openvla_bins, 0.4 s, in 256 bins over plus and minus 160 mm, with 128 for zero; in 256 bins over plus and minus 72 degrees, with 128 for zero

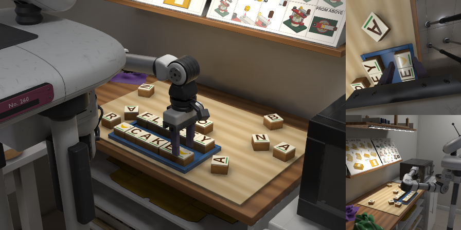R 27 86 1393, 0 89 46, -66 35 -67, 48. Base. Camera 1624, 0 -89 -45

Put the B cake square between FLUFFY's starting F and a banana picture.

161 103 144 139 135 137 126 128 128 128
